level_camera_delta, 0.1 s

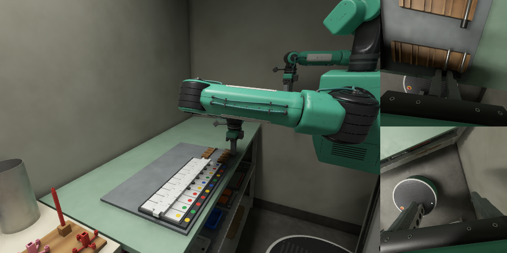R 591 198 1213, 0 100 0, 61 0 79, 110. L 202 430 906, 0 100 0, 47 0 88, 9. Base. Camera 465, -1 30 95, 100 4 0

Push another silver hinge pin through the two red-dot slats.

R500500500500500500500 L497481497500500500491 B500500500
